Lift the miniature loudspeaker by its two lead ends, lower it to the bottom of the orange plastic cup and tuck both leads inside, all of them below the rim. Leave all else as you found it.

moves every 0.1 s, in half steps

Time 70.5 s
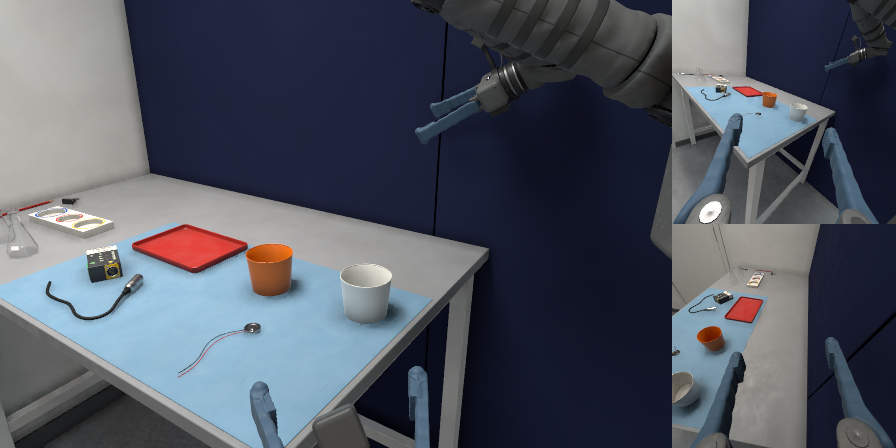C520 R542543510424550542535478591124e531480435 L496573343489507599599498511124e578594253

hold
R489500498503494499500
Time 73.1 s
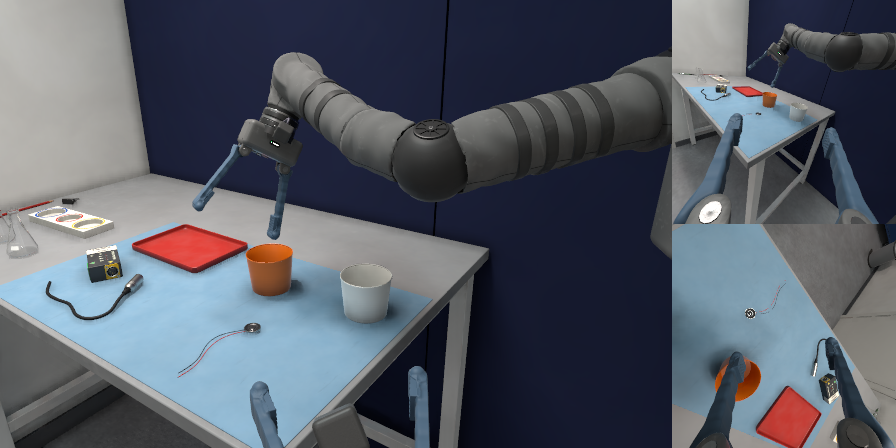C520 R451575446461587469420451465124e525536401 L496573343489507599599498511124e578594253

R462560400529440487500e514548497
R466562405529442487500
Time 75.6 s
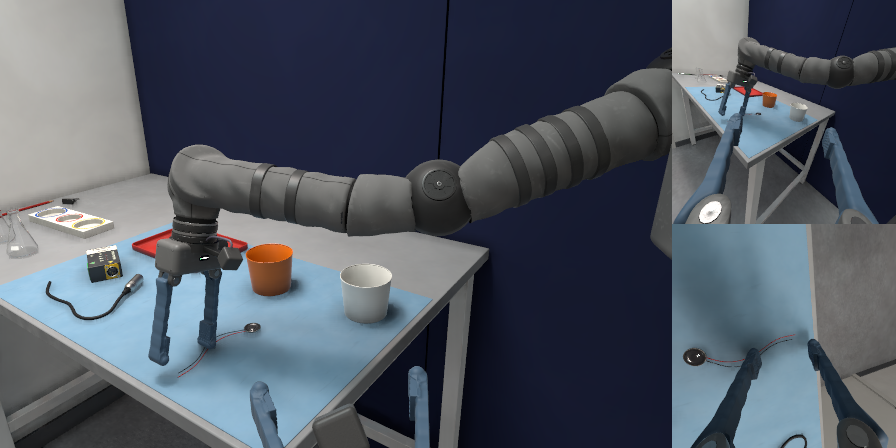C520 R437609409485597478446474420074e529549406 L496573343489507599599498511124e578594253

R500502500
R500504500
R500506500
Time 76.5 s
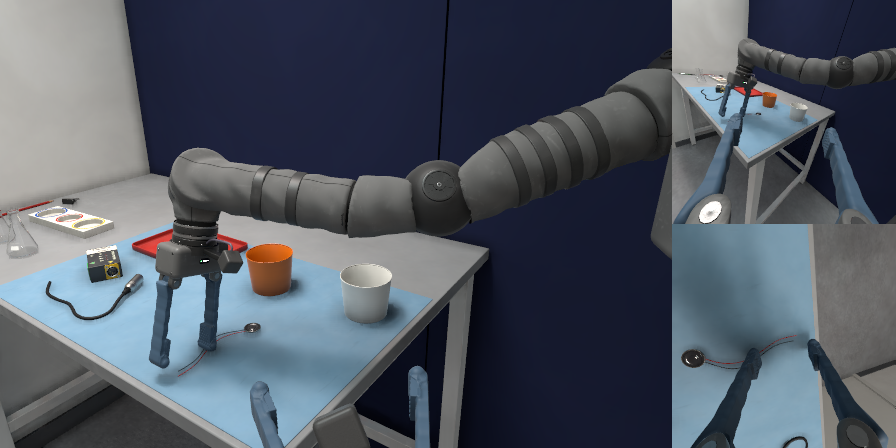C520 R437610409485597479446474420074e529549406 L496573343489507599599498511124e578594253

hold
hold
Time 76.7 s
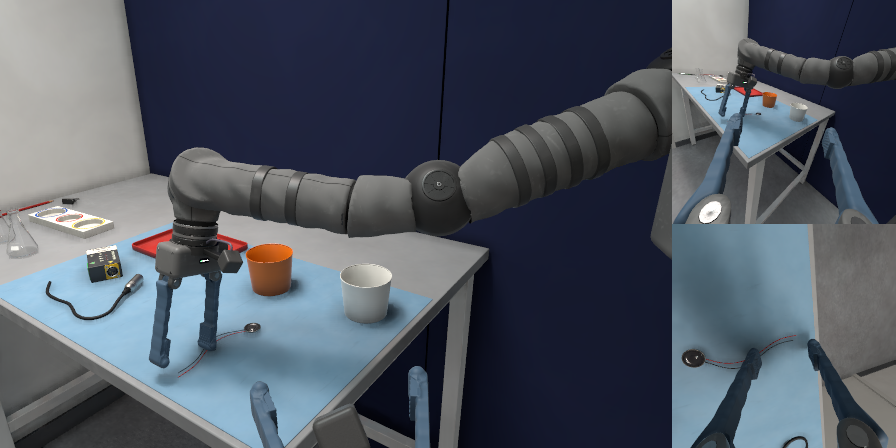C520 R437610409485597479446474420074e529549406 L496573343489507599599498511124e578594253

hold
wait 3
R500504500
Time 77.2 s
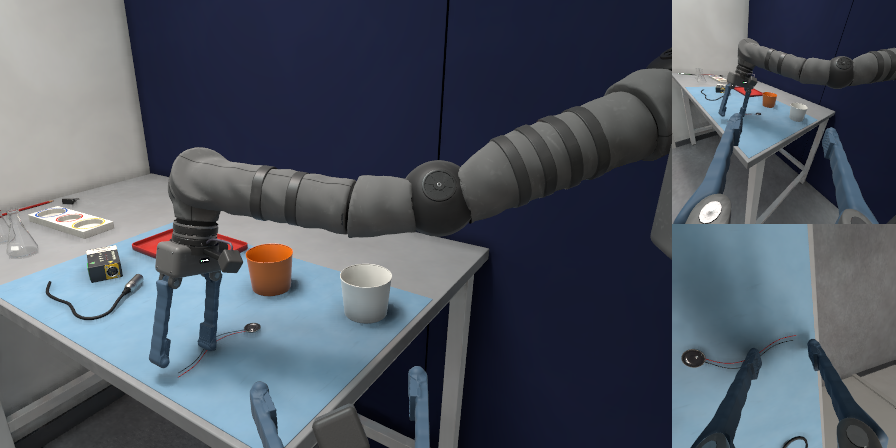C520 R437610409485597479446474420074e529549406 L496573343489507599599498511124e578594253

R500508500
R500510500
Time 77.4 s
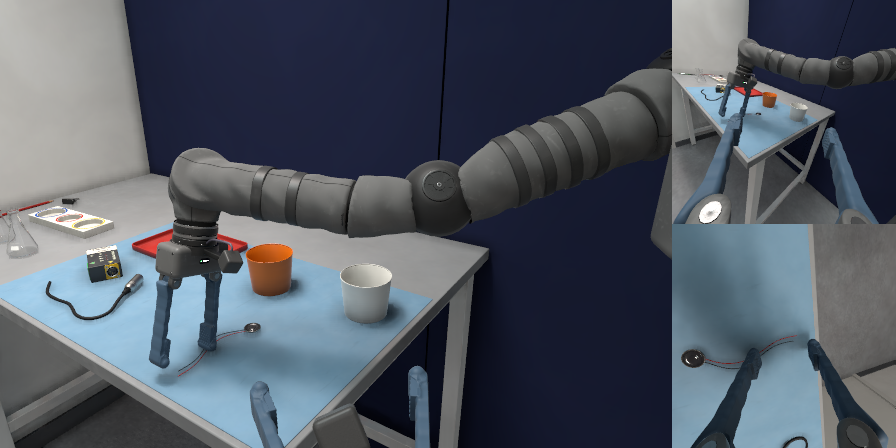C520 R437610409485597479446474420074e529549406 L496573343489507599599498511124e578594253

R500510500
hold
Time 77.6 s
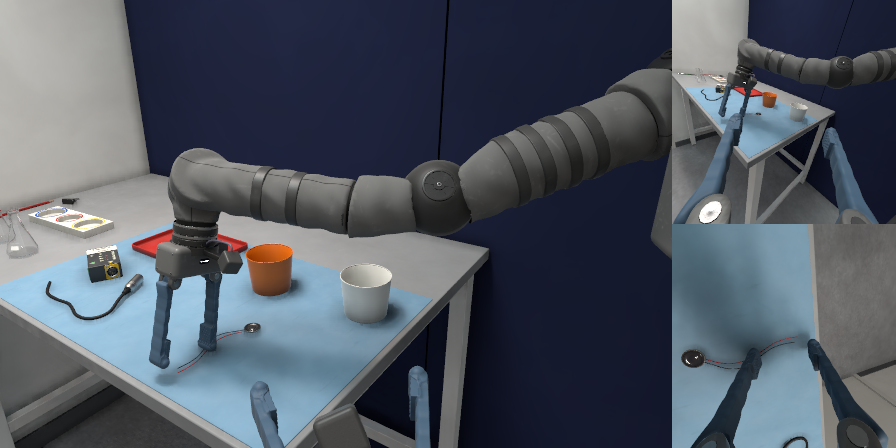C520 R437611409485597479446475420074e529549406 L496573343489507599599498511124e578594253

R500510500
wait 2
R500502500498498499500
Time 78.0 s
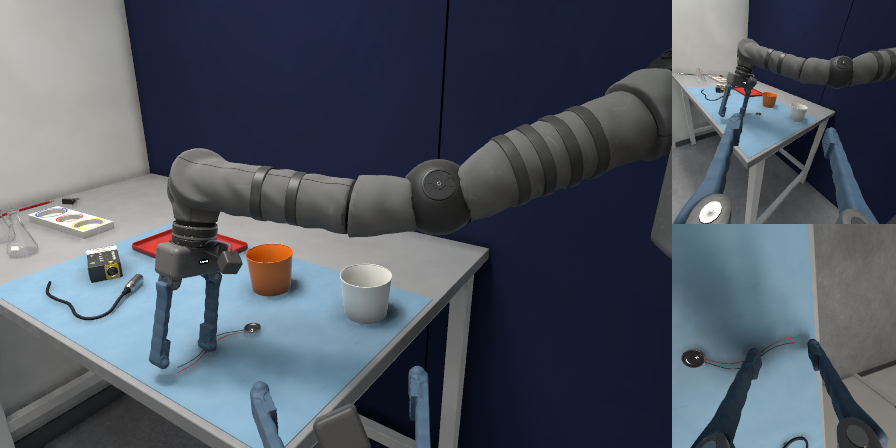C520 R437611409486597479446475420074e529549406 L496573343489507599599498511124e578594253

R499494497
R499492495
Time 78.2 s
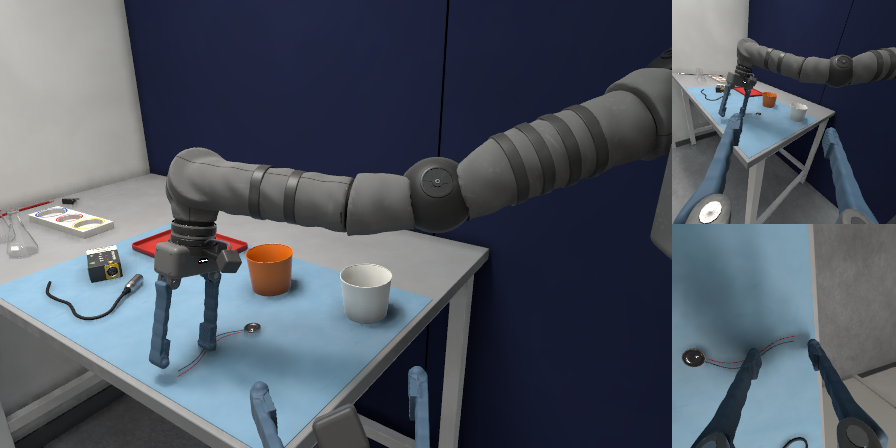C520 R437610409486597479446475420074e528548407 L496573343489507599599498511124e578594253

R497494489
hold
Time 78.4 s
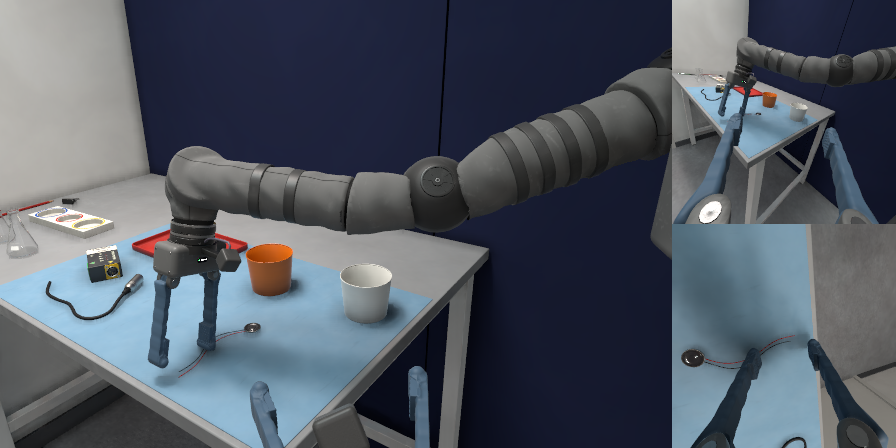C520 R437610408486597479446475420074e528548407 L496573343489507599599498511124e578594253

R497498493
hold
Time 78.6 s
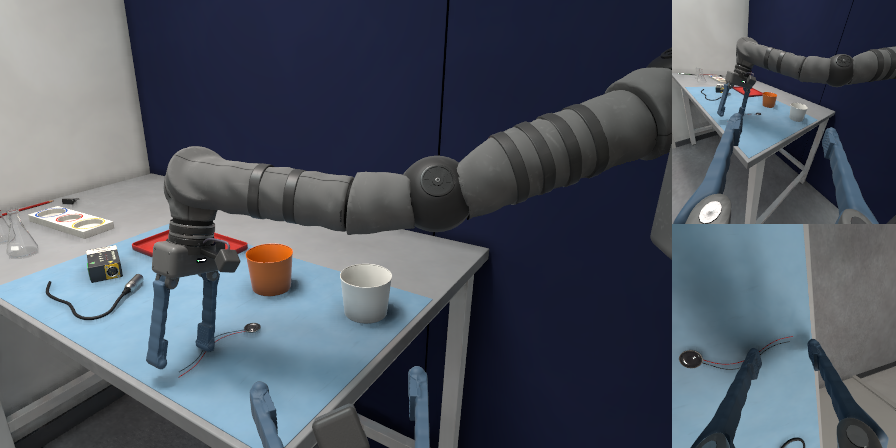C520 R437610407486597478446474420074e528548406 L496573343489507599599498511124e578594253

hold
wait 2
R500502500499500502500
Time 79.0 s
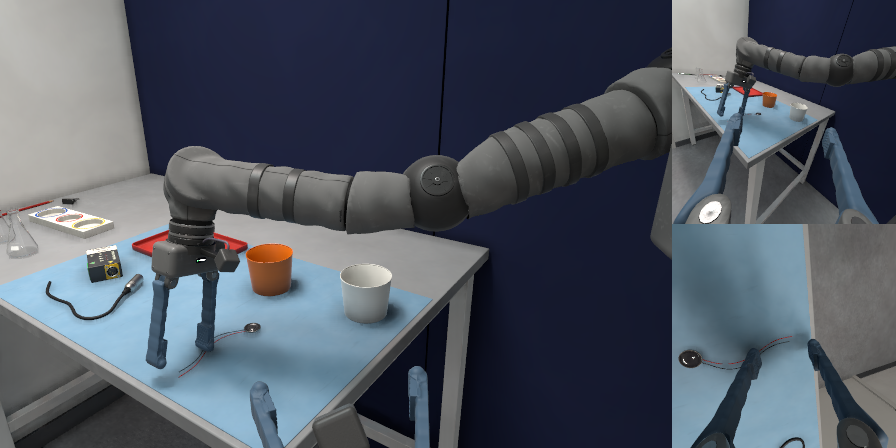C520 R437609407486597478446474420074e528548407 L496573343489507599599498511124e578594253

R502504501
R503506499
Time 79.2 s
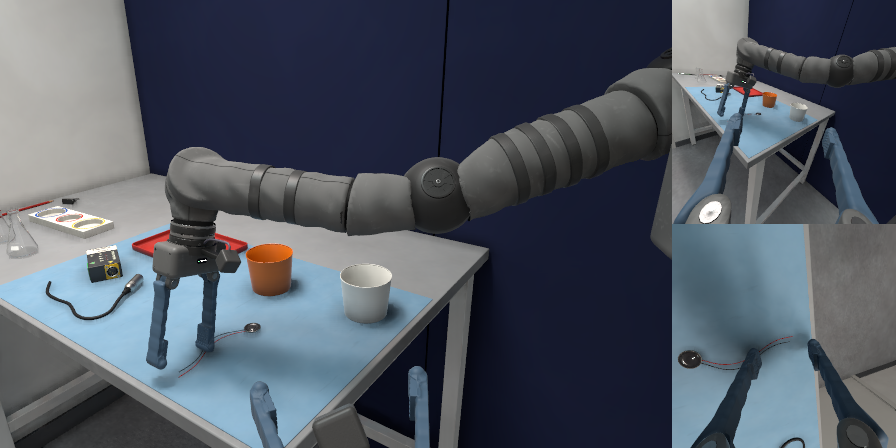C520 R437610407486597478447474420074e528548406 L496573343489507599599498511124e578594253

R500506500
R500506500
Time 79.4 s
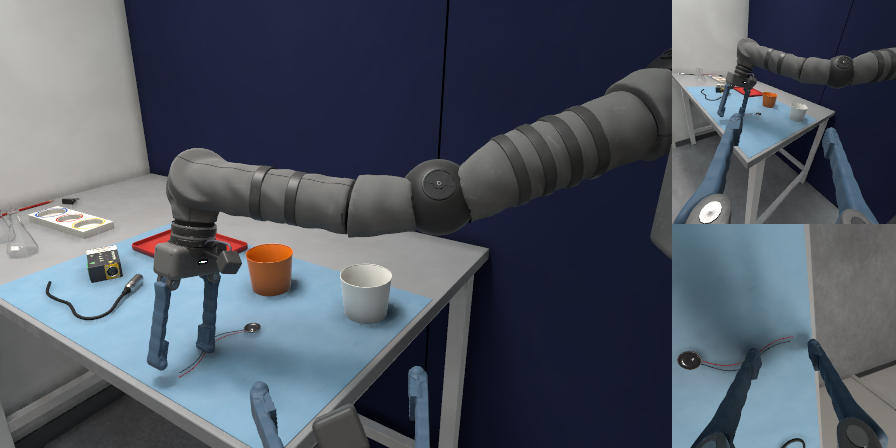C520 R437610407485596478447474420074e529549406 L496573343489507599599498511124e578594253

R500506500
R500500500
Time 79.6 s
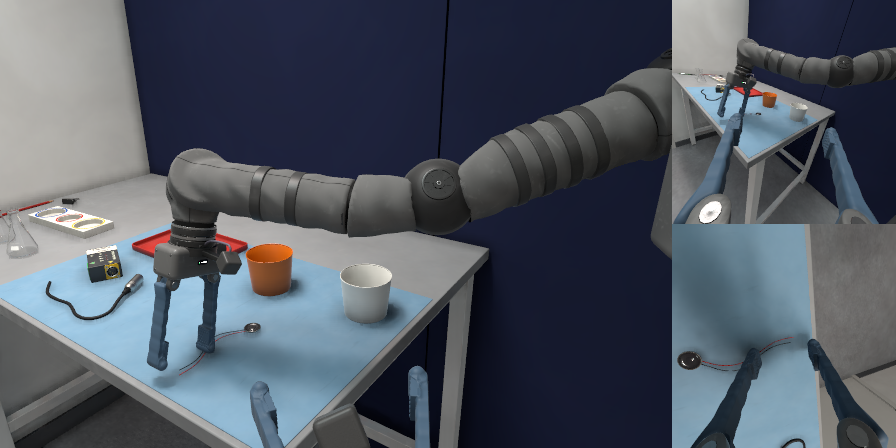C520 R437610407486597478446474420074e529549406 L496573343489507599599498511124e578594253

hold
hold
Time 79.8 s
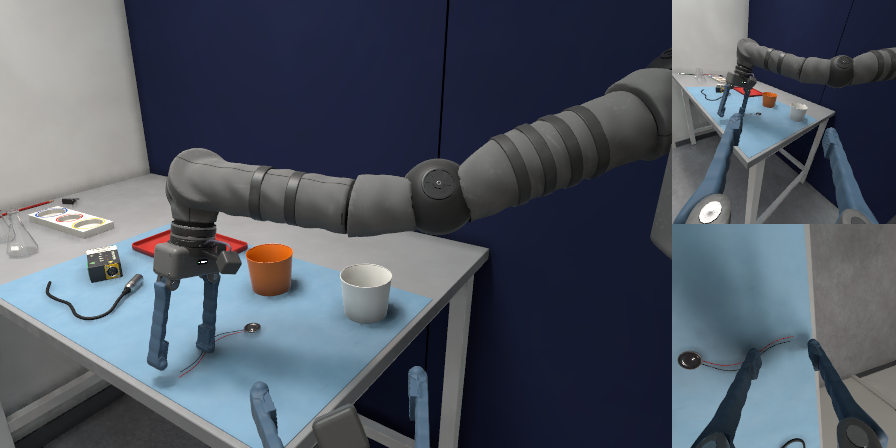C520 R437610407486597478447474420074e529549406 L496573343489507599599498511124e578594253

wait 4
R500504500
R500508500
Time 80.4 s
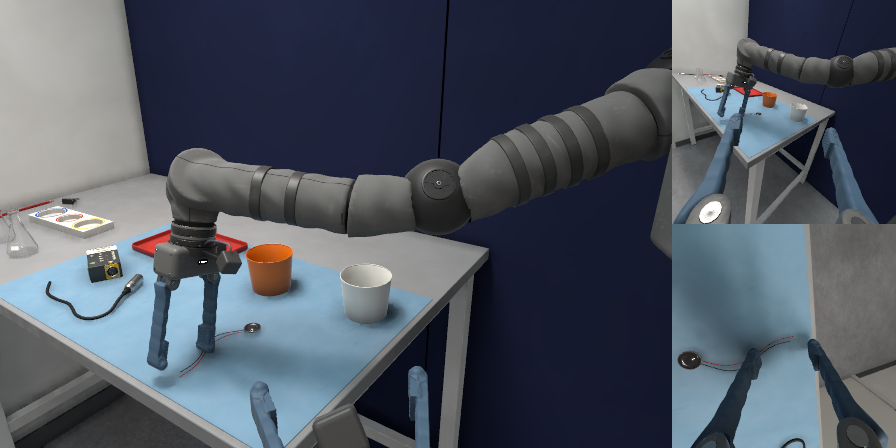C520 R437610407486596478447474420074e529549406 L496573343489507599599498511124e578594253

R500510500
R500510500
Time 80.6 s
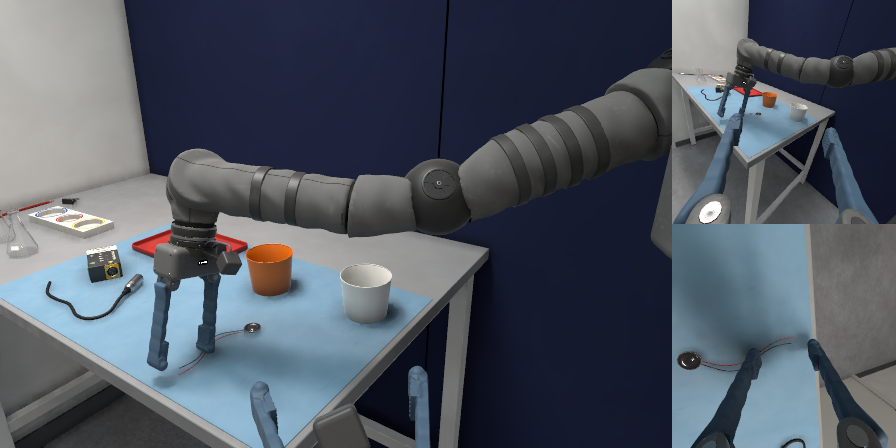C520 R437610407486597478447474420074e529549406 L496573343489507599599498511124e578594253

hold
hold
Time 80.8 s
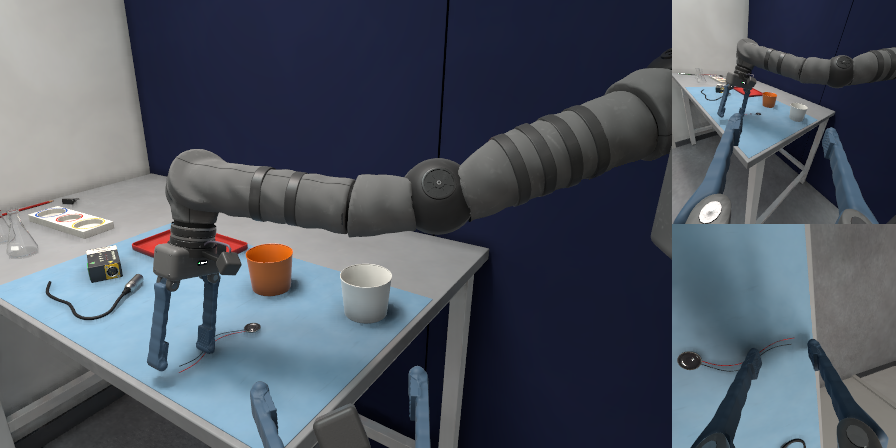C520 R437611407486597479446474420074e529548406 L496573343489507599599498511124e578594253

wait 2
R500510500
R500512500500500500500
hold
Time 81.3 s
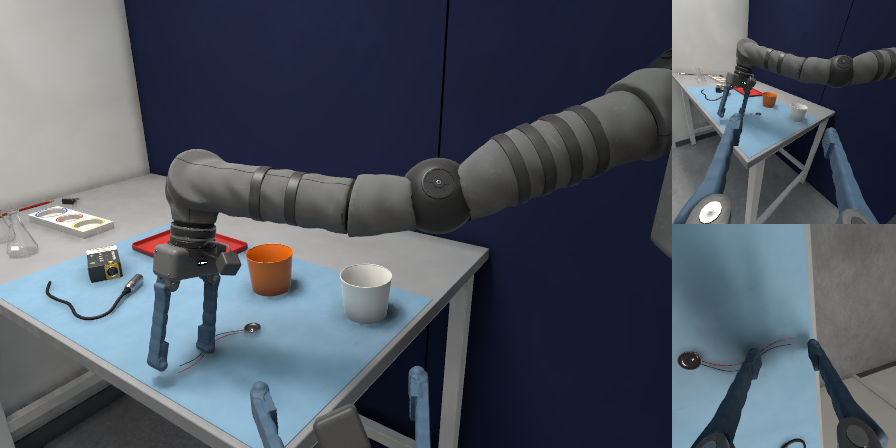C520 R437611407486597479446475420074e529548406 L496573343489507599599498511124e578594253

hold
R498504499
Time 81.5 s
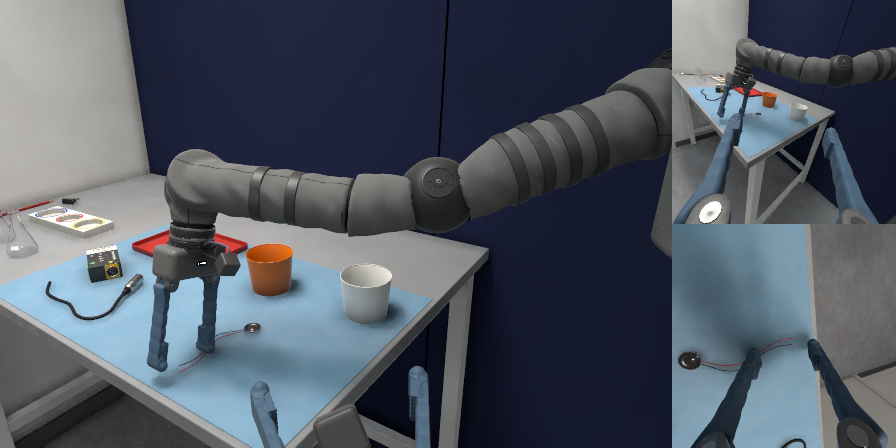C520 R437611407486597480446475420074e528548406 L496573343489507599599498511124e578594253

R499496497
R498490492
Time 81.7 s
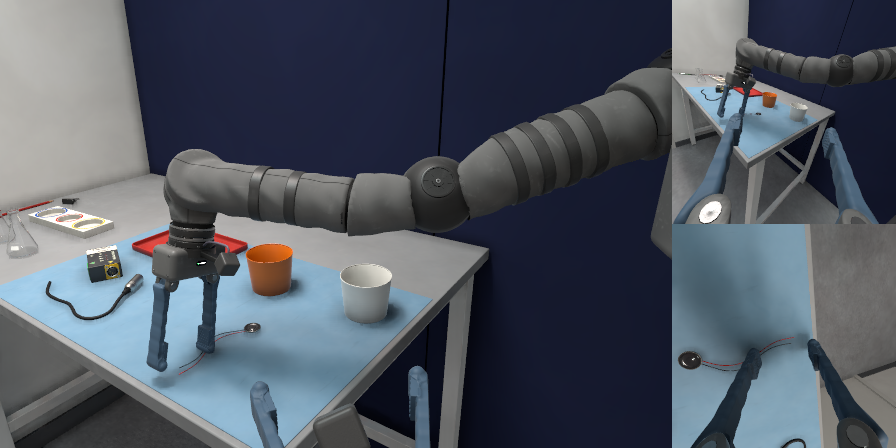C520 R437611407486597480446475420074e528548406 L496573343489507599599498511124e578594253

R497488489
R497490489
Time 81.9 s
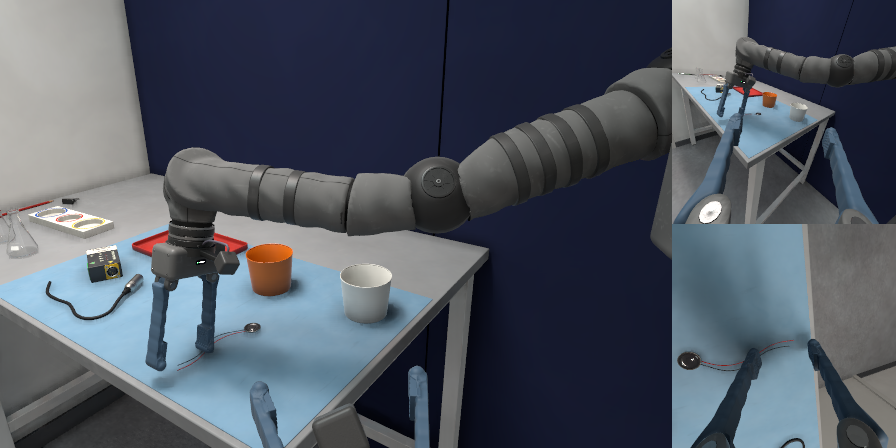C520 R437610406486597479446475420074e528548406 L496573343489507599599498511124e578594253

hold
hold
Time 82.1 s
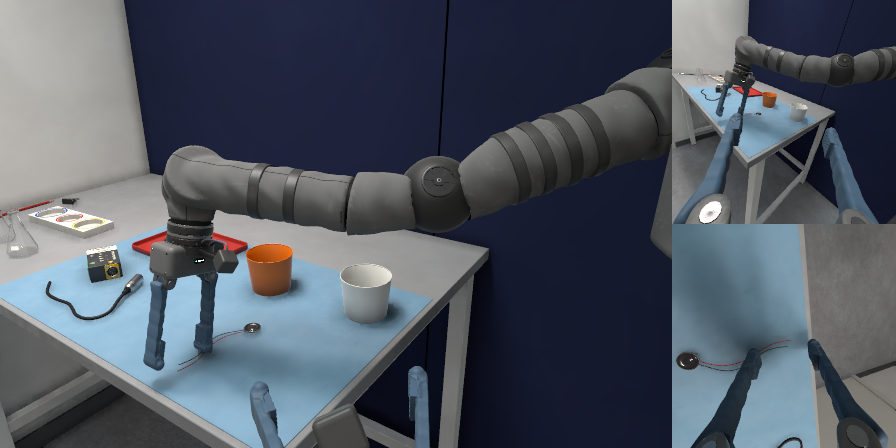C520 R437609406486597479446475420074e528547405 L496573343489507599599498511124e578594253

hold
R501498510
R505498519499500502500
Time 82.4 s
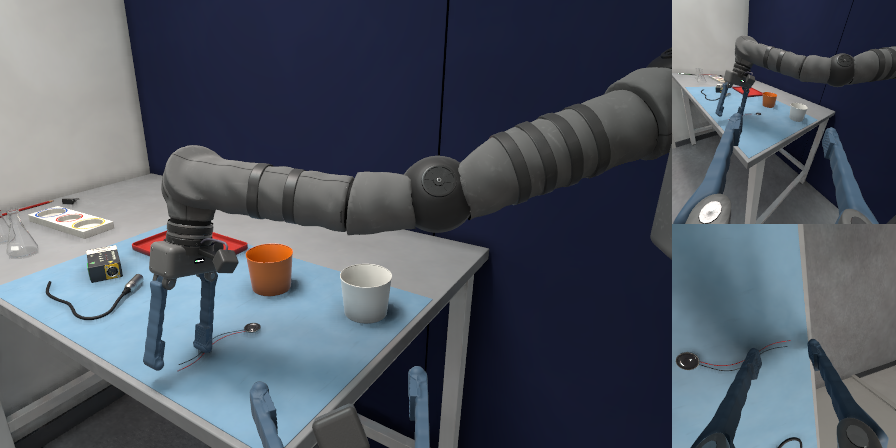C520 R437609406486597479446474420074e528547405 L496573343489507599599498511124e578594253

R506502529
R506506529
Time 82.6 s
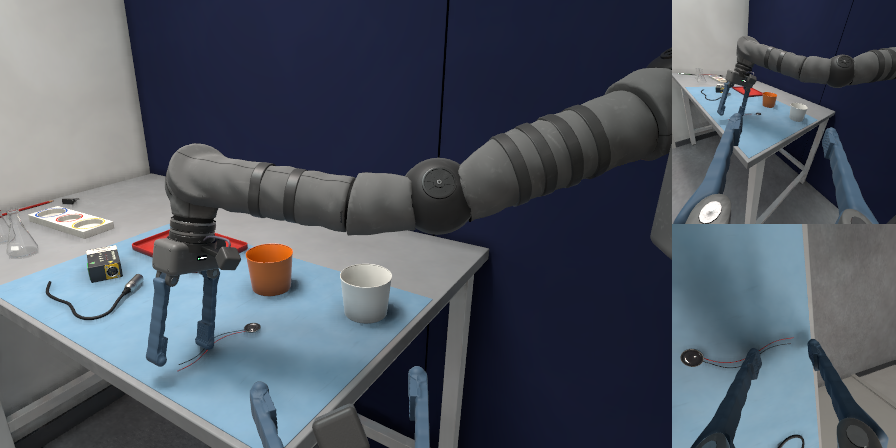C520 R437609408485597478446474420074e529549405 L496573343489507599599498511124e578594253

R504506521
hold
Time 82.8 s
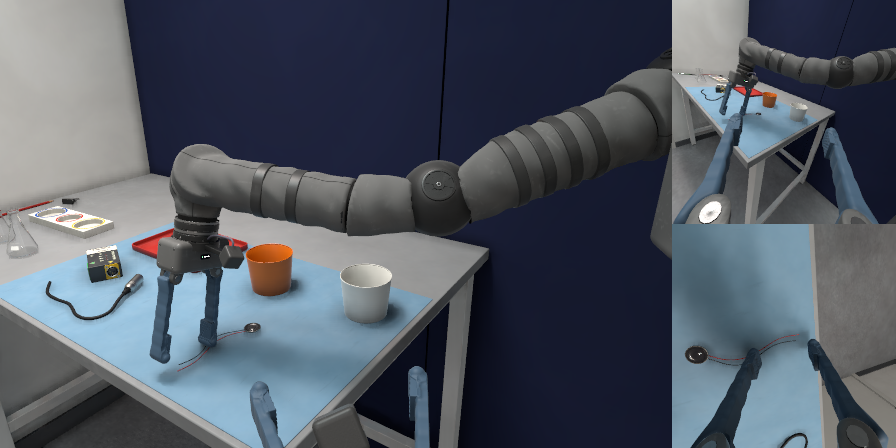C520 R438609410485596478446474420074e529549406 L496573343489507599599498511124e578594253

hold
R502500501
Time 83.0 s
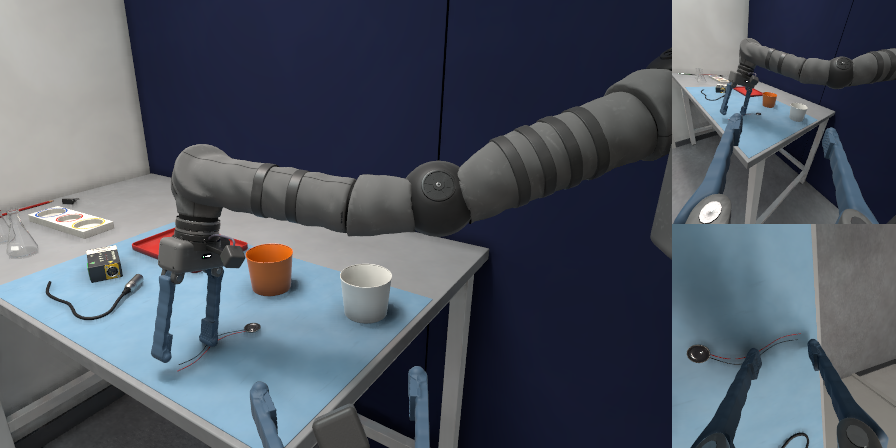C520 R438609411485596478446474420074e529549406 L496573343489507599599498511124e578594253

hold
hold
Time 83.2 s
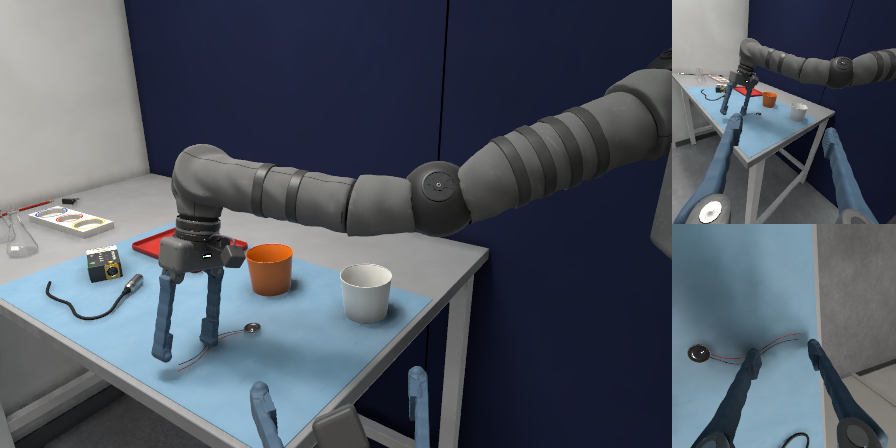C520 R438609411485596478446474420074e529550406 L496573343489507599599498511124e578594253

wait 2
R498504499501500498500
hold
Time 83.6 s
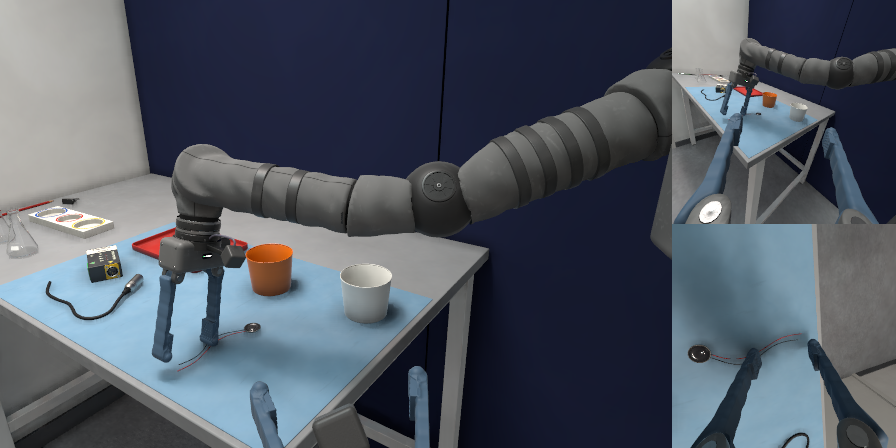C520 R438610411485597478446474420074e529549406 L496573343489507599599498511124e578594253

R498506499
R500504500
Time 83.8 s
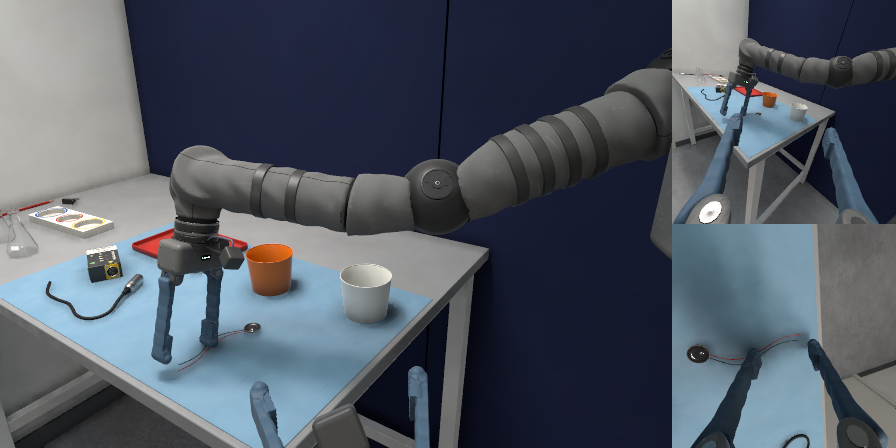C520 R438610411486597479446474420074e529549407 L496573343489507599599498511124e578594253

R500506500
R500506500
